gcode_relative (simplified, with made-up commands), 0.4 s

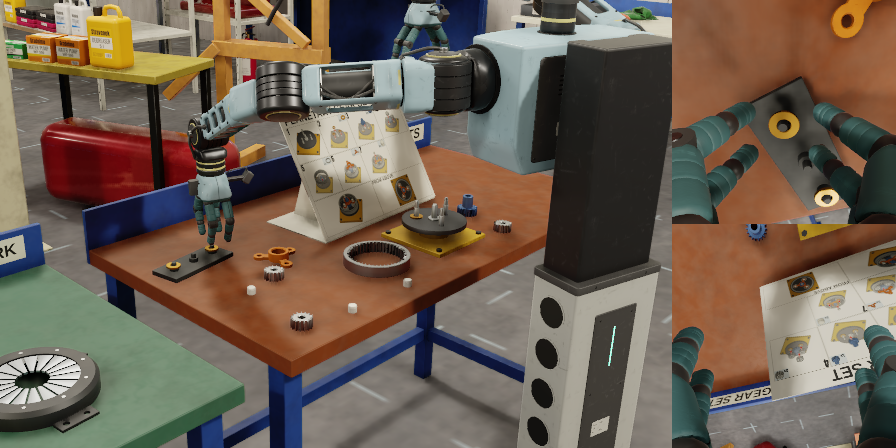R 565 -79 363, 0 0 -100, 0 100 0, 112, tips 19 -66 131, 19 66 131, -19 66 131, -19 -66 131. L 494 496 56, 0 -1 -100, -100 7 0, 41, tips 19 28 131, 19 -28 131, -19 -28 131, -19 28 131. Base. Camera -1037 1114 723, 80 -48 -37, -51 -86 1

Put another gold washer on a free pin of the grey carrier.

T2 G91 G1 X1.1 Y2.5 Z-3.6 A0.1 B0.0 C-0.2 S40.5
